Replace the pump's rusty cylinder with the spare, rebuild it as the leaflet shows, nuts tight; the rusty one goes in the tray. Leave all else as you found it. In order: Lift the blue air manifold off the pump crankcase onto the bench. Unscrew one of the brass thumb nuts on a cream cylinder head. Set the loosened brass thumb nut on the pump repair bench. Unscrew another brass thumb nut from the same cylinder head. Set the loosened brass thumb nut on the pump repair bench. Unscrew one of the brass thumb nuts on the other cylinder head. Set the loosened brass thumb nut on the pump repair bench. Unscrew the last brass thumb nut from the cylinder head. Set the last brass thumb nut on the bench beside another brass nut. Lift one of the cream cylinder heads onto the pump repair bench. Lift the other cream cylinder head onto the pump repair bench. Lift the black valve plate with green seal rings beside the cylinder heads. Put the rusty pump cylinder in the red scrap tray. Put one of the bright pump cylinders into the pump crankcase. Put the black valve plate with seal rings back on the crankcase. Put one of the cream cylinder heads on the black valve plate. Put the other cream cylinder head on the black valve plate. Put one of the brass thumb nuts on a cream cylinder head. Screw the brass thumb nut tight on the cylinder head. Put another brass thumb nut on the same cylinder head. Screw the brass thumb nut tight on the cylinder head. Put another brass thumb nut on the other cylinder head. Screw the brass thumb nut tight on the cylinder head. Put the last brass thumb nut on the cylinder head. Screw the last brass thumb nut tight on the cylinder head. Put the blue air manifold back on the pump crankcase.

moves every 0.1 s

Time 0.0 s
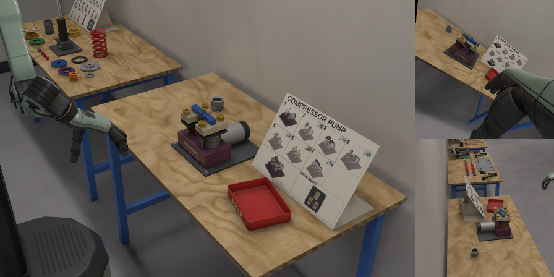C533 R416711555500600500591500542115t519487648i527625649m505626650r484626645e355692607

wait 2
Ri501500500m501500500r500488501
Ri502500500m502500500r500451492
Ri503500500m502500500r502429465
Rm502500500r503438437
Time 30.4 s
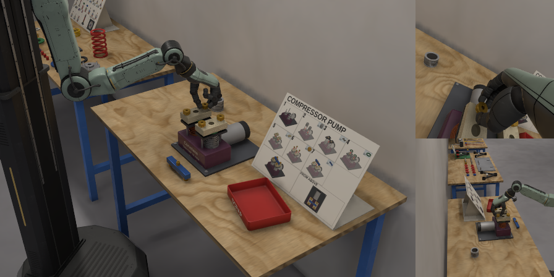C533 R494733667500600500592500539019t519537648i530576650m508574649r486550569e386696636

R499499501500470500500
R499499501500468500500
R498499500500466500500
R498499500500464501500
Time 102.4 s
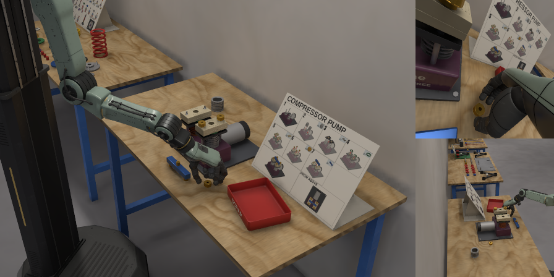C533 R496770601500600500600500502038t520527648i531584650m508585650r487549578e389695629

R500470500500514500500
R500464500500517501500r500500501
R500461500500518500500
R500460500500518500500
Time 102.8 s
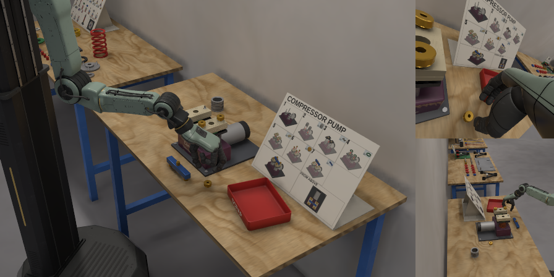C533 R496754601501600500597499476038t520527648i531584650m508585650r487548580e384696632

R500460501500518501500
R501459502500518501500
R502460505500519501500
R504461510500519501500
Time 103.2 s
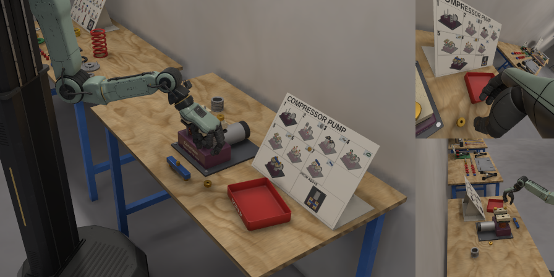C533 R496737603501600500586500449038t520527648i531584650m508585650r487548580e384696632

R505463515500518501500
R506468522500518501500
R508472528500518501500
R510478533500518501500
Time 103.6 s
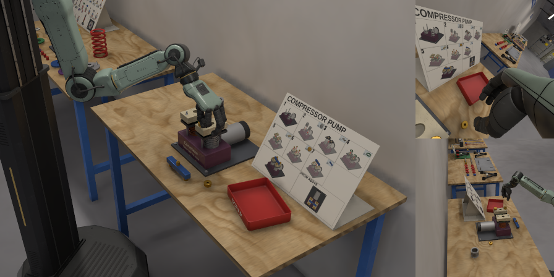C533 R499723613501600500569499427038t520527648i531584650m508585650r487548580e392695634

R511484536500518501500
R511491539500518501500
R511495540500518501500
R511498540500518501500
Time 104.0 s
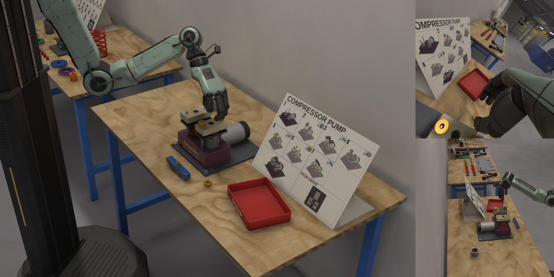C533 R503719630501600499545499411038t520527648i531584650m508585650r487548580e404692639

R511500540501518501500
R510505537501518501500
R508512532500517501500
R505522520500516501500
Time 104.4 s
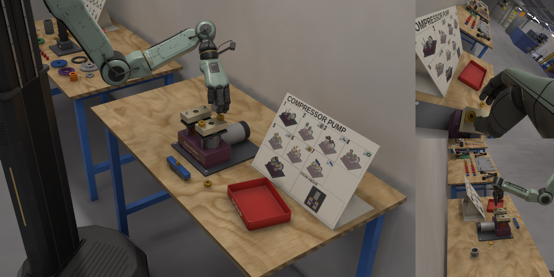C533 R507723645500600499520499402038t520527648i531584650m508585650r487548580e417687647

R502529508501515500500i500499500m500498500
R500525501501510500500t500504500i500495500m500494500
R500516499501504500500t500508500i500492500m500491500
R500508499t500510501i500490500m500489500
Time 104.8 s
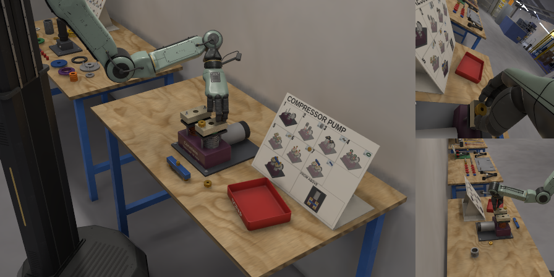C533 R508732646500600500507500400027t520532648i531579650m508578650r487548580e420685649

Rt500510501i500495500m500494500
R500500500500500500500t500497500i500495500m500495500
Rt500503498i500499499m500499499
R500500499500498500500t500510496i499495498m499495497r500500497
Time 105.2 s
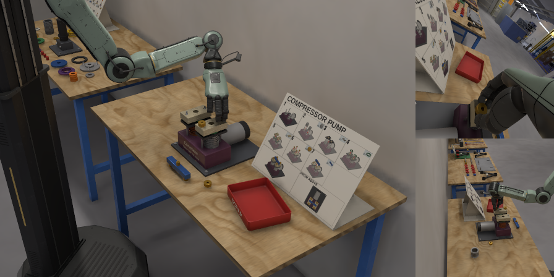C533 R508733646500600500507500400022t520533649i531574650m508573650r487548580e420685649

R500500500500487500500t501519494i498493497m499493496r500500496
R500500500500474500500t501519495
R499499500500465500500i499493498m500493497r500500497
R499499499500460499500i499492498r500500497
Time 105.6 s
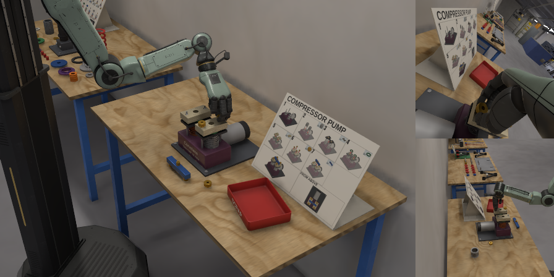C533 R508733646499600500547500412018t520536648i530575649m508573649r487549575e411689646

R499499499500460499500r500500497
R500499499500462499500r500501497
R500499499501464500500r500501497
R499499499501466500500
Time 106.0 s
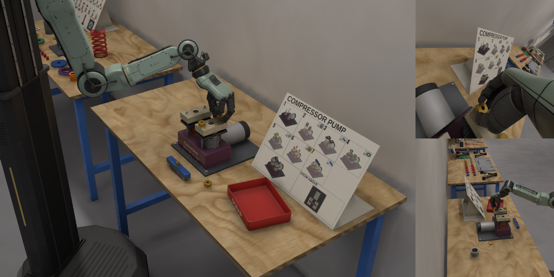C533 R508733646499600500587501451018t520536648i531575650m508573649r487549571e398693640

R500499500500468499500r500501497
R499499500500469499500
R499499500501469499500
R499500500501469500500t500516495i499491497r500501498
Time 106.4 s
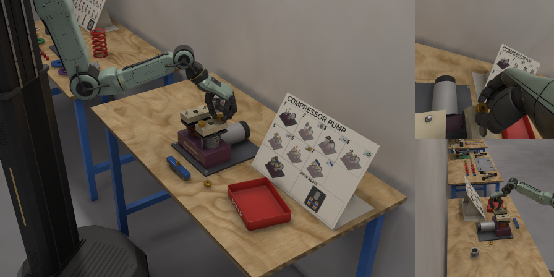C533 R508733646500600500600500497018t520537648i531575650m508573649r487550569e394694636

R500499500501470500500
R500499500501470500500
R499499500500469500500
R499499500500468500500
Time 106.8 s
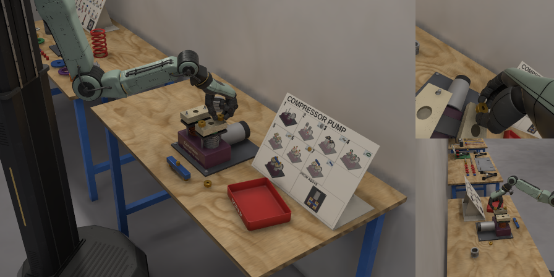C533 R508733646501600499590500543018t519537648i531574650m508574649r487551567e397694634

R499500500501467501500
R499499500501466501500
R499499500500464501500
R499500500500462501500
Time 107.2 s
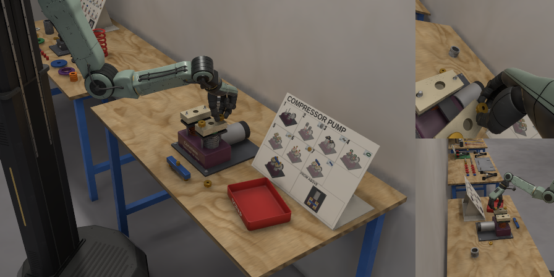C533 R508733646500600500556500583018t519537648i531574649m508574649r487551567e409690630

R499499500500460501500
R499499500500457500500
R499499500500456501500
R499499499500460501500t503515496r500501500
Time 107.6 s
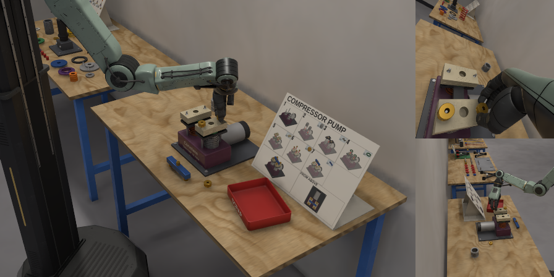C533 R508733646500600500494500600018t518537648i531574649m508574649r487551567e427682627

R499499500500467501500t503512497i499493498m500493498
R498499500500479500500t501505499i499497499m500497499r499500500
Rt499500500i500501500m500501500r500499500
R498499499499510501500
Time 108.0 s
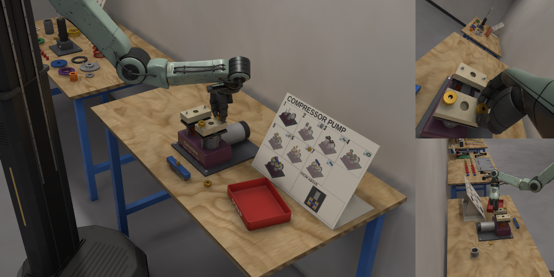C533 R508733646500600500471500596021t517535648i531574649m508574650r486551567e437676627

R499500499499525501500t500500499i500501500m500501500
R499500499500537500500t501500500i500501500m500501500
R500500499500544499500t501498500i500503500m500502500
R500500500500545499500t502494500i500507500m500506499r500499503
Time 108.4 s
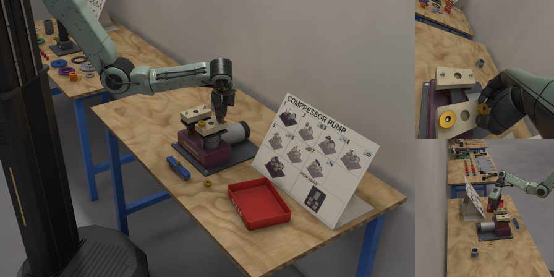C533 R508733646499600500526501597025t518534648i531577649m508578650r486551567e423684627

R500500500500544499500i500507500m500506499r500499506
R501499500500542499500t501497500m500506499r500498509
R501499500500539499500m500502501r500498508
R501499500500538498500m500500501r500499506
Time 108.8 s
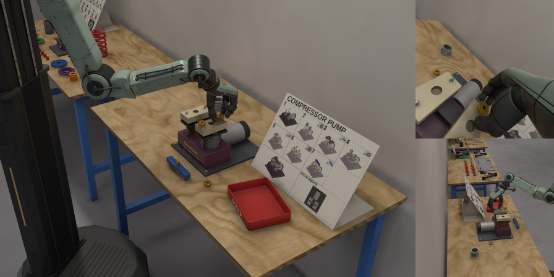C533 R508733646498600500576501565035t519530648i531583649m508584650r487548577e407691631

R500499500500536498500
R500498500500534498500m500499500r500500502
R501498500500533499500
R501499500500532499500
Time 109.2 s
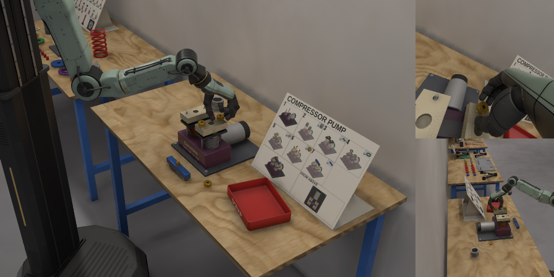C533 R508733646499600500598501519034t519530648i531583649m508583650r487548579e396694634

R501498500499531498500
R500498500499531499500
R500498501500531499500
R501499501500532499500
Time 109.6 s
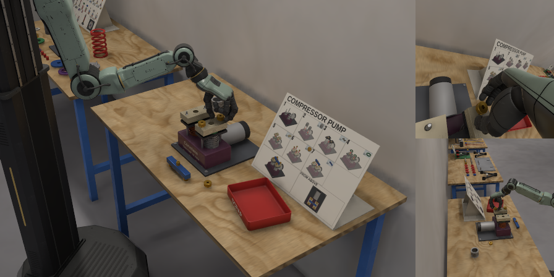C533 R507733646499600501596501473034t519530648i531583649m508583650r487548579e394694637

R501499500499532499500
R501499500499533500500
R501499501500535500500
R501499501500537500500
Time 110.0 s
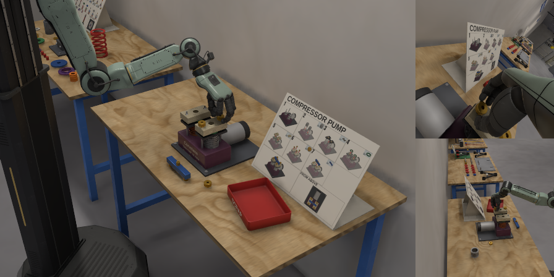C533 R508733646500600501570501428034t519530648i531583649m508583650r487548579e401693641

R501499500499539500500
R501499500499541500500m500498500
R501499500500538500500t501503501i500497501m500495500
R501499500500533500500t501507501i500493501m500492500
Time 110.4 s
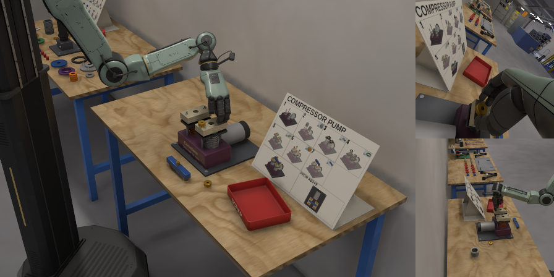C533 R508733646501600500519500402031t519531649i531582650m508580650r487548579e415688647

R500499500500521501500t500510500i500490500m500495500
R500499500500508501500t500505500i500494500m500495500
R500499499500491500500t500502500m500499500
R500499499500475500500t501508498i499497499m500497499r500500499
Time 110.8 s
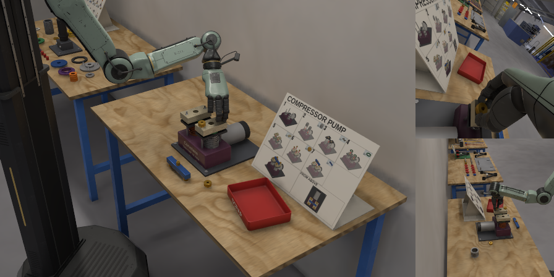C533 R508733646500600500517500401022t519534650i531576651m508575650r487548579e419686649

R500500499500465500500t502515495i498493497m500495497r500500497
R499500499500461500500t501521493i498491496m500492496r500500496
R499499499500460499500i499491497
R500499499500461499500i499490497r500500497
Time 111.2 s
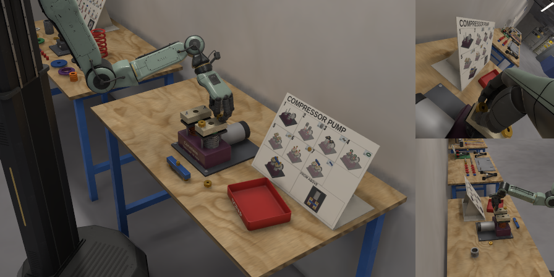C533 R508733646499600500568500427018t521537648i531575649m508573649r487548576e405692643

R500499499501463499500r500500497
R500498499501465499500r500500497
R500499499500467499500r500501497
R500499500500468499500r500501497
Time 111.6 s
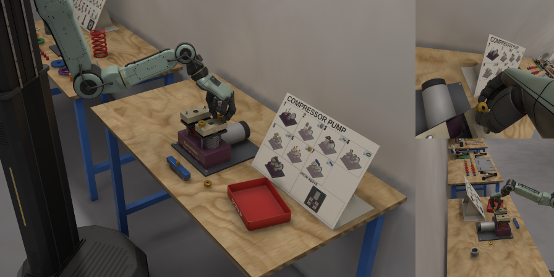C533 R508733646499600499595501470018t520537648i531575650m508573649r487549572e396694638

R500498500501468499500
R500499499501468499500t500518495r500501497
R500499500501469499500
R500498500500470500500
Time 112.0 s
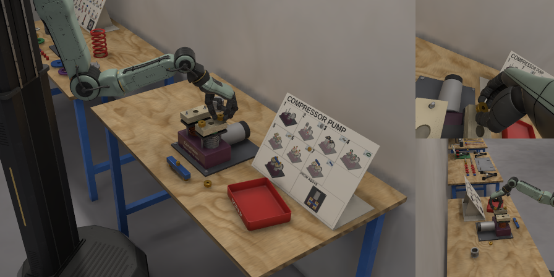C533 R508733646500600500598500517018t520538648i531575650m508574649r487550569e395694635

R500499500500469500500m499492497r500502499
R500499500501469500500
R499499500501468500500
R499499500501466500500
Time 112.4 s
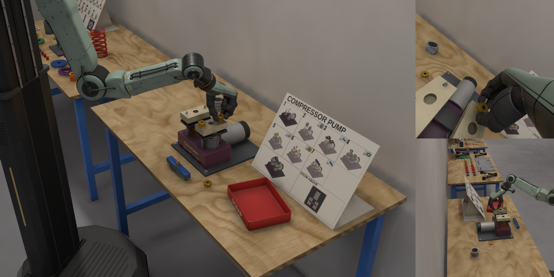C533 R508733646500600500579500562018t519538648i531575650m508574649r487552568e402693632

R500499500500464500500
R500499500500462500500
R499499500500460501500
R499499500500458501500
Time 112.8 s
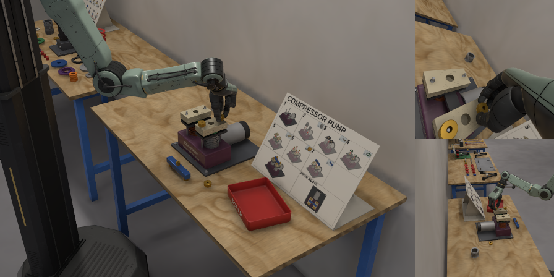C533 R508733646501600500530500595017t518538648i531574649m507574649r487552568e417687628

R499499500500456501500
R499499500500459501500
R499499500500465501500t502516495i498492498m500492497
R499498500500477500500t501507498i499496499m500497499
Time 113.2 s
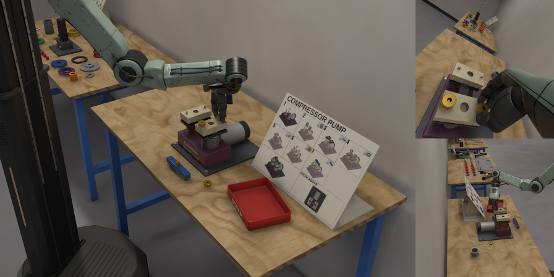C533 R508733646500600500474500596018t518537649i531574650m507574649r487552568e434677627

R499499500500489500500t500501500i500501500m500501500
Rt500499500
Ri500501500m500501500
R499499500499500500500i500501500m500501500
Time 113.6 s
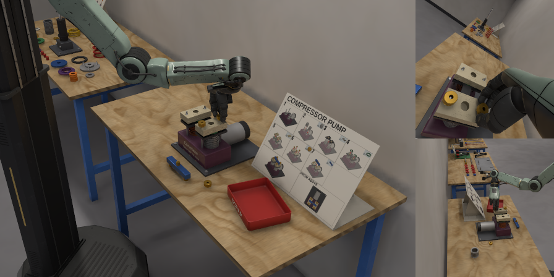C533 R508732646500600500468500595022t518535649i531575650m507576649r487552568e437675627

Rt501499500i500503500m500502500
Rt501495500i500506500m500506500r500499502
Rt501493499i500506500m501508500r500498506
Rt501495499m501505500r500497508
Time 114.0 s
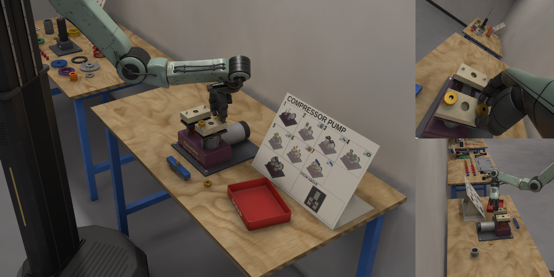C533 R508732646500600500468500595033t519530648i531581650m508583649r487550571e437675628

Rt501498500r500498508
R501500500500510500500r500499506
R501500500500523500500
R499500500501534500500t500501500r500500502
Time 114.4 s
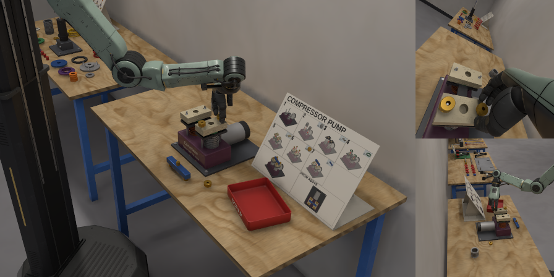C533 R508732646500600500491500600035t519529649i531582650m508583649r487549579e433678627

R499500499500541499500
R499500499500544499500
R499500500500543499500
R500501501500541500500
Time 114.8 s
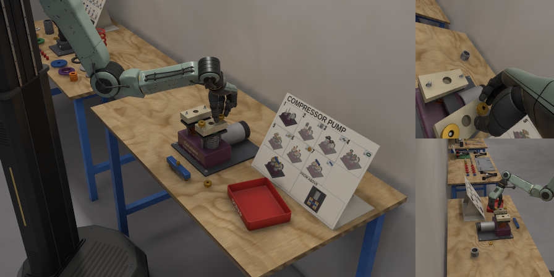C533 R508732645499600500553501585034t519529649i531582650m508583649r487549579e415688629

R500501501500539499500
R500500500500537499500
R499500500500535499500
R500500500500533499500
